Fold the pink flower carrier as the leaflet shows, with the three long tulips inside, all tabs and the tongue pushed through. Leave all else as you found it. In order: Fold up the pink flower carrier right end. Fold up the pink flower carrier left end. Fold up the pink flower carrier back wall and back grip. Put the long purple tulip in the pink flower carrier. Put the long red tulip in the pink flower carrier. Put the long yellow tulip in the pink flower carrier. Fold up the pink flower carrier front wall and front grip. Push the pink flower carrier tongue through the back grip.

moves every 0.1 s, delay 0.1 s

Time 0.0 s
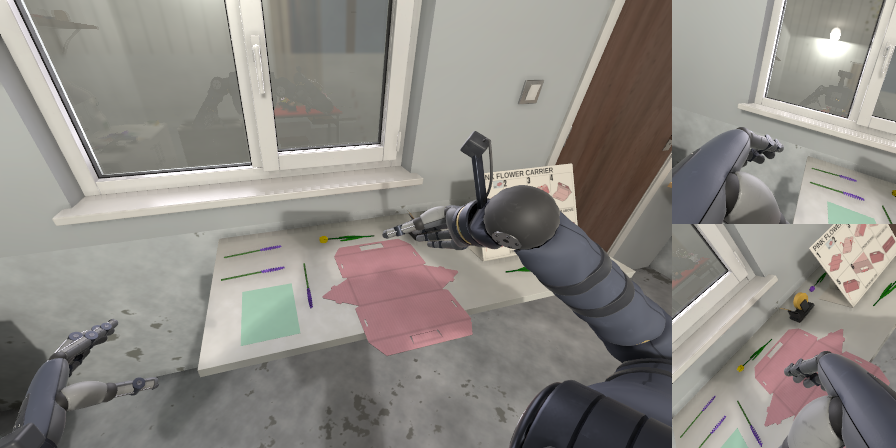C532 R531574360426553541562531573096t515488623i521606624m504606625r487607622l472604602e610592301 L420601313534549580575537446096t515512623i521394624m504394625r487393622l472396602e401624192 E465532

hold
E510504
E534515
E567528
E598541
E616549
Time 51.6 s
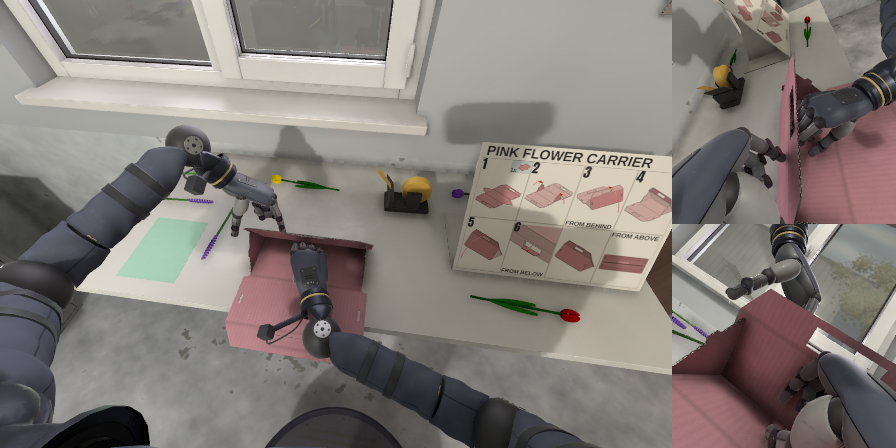C550 R477645344481564575485423562015t515526624i515568625m506544574r490540566l478539560e562630256 L458625349497597478403492477065t515512623i518408628m506456574r490460566l479461559e393592293 E508550

Li497488496
Rt499484502 Li498492497
hold
hold
hold
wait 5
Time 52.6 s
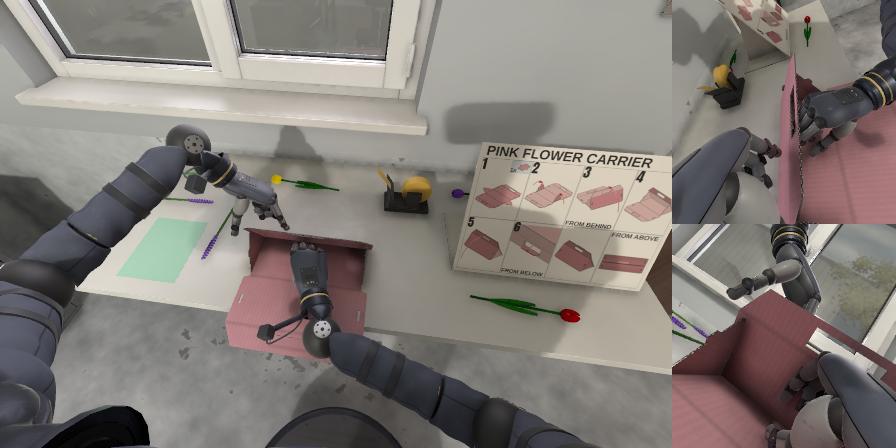C550 R477645344481564575485423562014t515526624i515568625m506544574r490540566l478539560e562630256 L458625349497598478403492478070t515512623i515399625m506456574r490460566l479461559e393592293 E508550

hold
hold
hold
Rt499485501
hold
hold
Rt499485502
hold
hold
hold
hold
hold
hold
Rt499484501
hold
hold
hold
hold
hold
hold
hold
hold
hold
hold
hold
hold
hold
hold
hold
hold
hold
hold
Rt499484502
hold
hold
hold
hold
hold
hold
hold
hold
hold
hold
hold
hold
hold
hold
hold
hold
hold
Rt499483501
hold
hold
Rt498483501
hold
hold
hold
hold
hold
hold
hold
hold
hold
hold
hold
hold
Rt499484501
hold
hold
Rt499484502
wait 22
R501501499 L500490506
R501496496 L499480510
R500492491 L495475510e500487510
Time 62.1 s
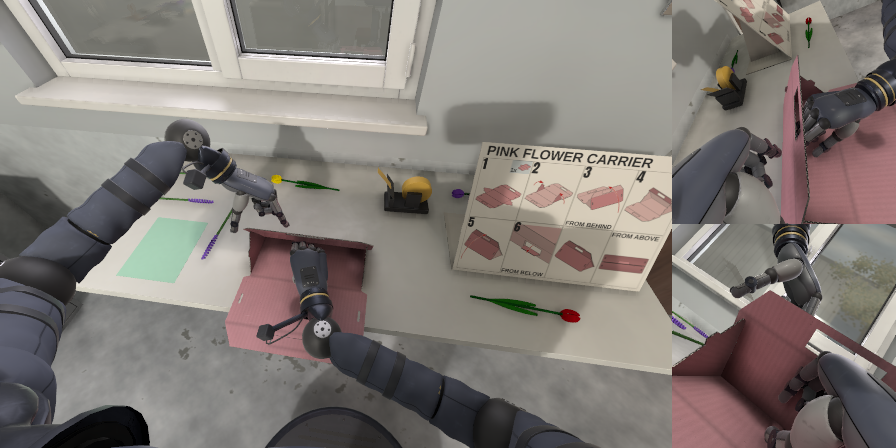C550 R477644343482564575485423562018t515523625i515568625m506544574r490540566l478539560e563630256 L458621350497598478403492478070t515512623i515399625m506456574r490460566l479461559e394591293 E508550

R499489486t500490500 L490473507499499500500t500491501i500503500
R497487479t500495500 L483476504499496500500t500483501i500511500
R497486473t501505499i500501500 L477482501499494500500t500484501
R500488470498500500500t501511499e506503486 L474491499498491499500t500487500
R505489470497499500500t501511499e511502486 L472499497497488499500t500487500i500508499
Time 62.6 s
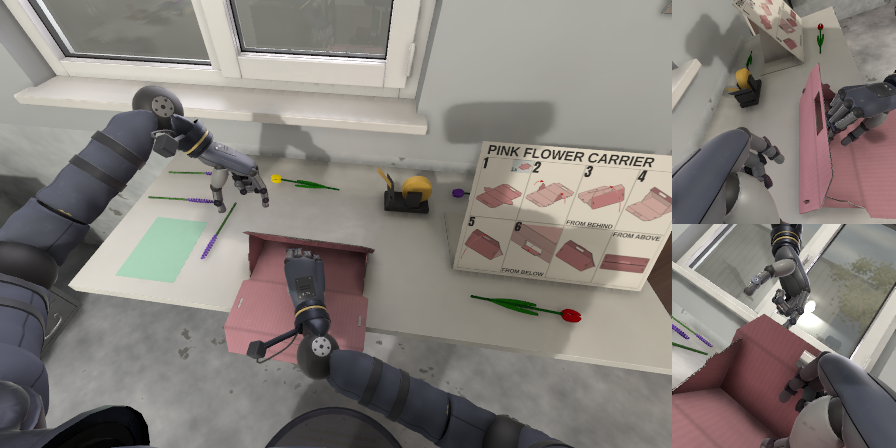C550 R476637332482565574485424563026t515515625i515568625m506544574r490540566l478539560e564632251 L449609353499597476405492471048t515496624i515410626m506456574r490460566l479461559e391584295 E508550

R515490475494498501500t500508499e519500487 L471507495497485499500t500486500i500512500
R525490482491497502500e527498490 L472512494497483498500t500488500i500513500
R535491491488497502500e537493497 L473514494497483498500t500490500i500512500
R543491498486496502500e544487504 L474513495497483499500t500502500i500502500
R547490503485495502500e550481508 L482510499497483499500t500498499i500505499m500500499r500500499l500500499
